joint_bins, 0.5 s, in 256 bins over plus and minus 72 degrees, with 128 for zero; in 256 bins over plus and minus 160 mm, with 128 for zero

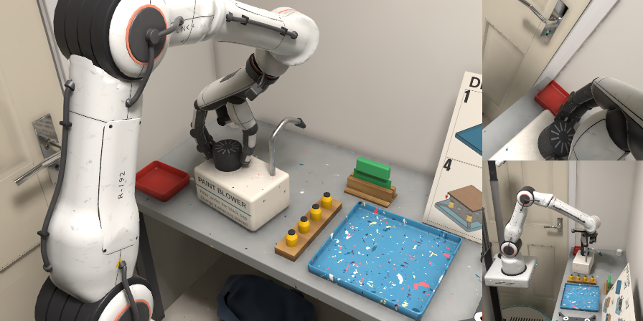R joints 0 14 103 14 85 -137, 531 131 970, 0 -1 -100, -11 99 -1, 55, tips 21 25 177, 34 102 178, 9 101 177, -14 61 80, -31 59 72. Torso joints 463. Base. Camera -211 -448 1603, 66 48 -57, 55 -83 -6

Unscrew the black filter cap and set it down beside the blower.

129 119 133 134 119 148 139 128 122 128 127 137 128 128 138 128 128 126 135 128 126 134 128 128 128 128
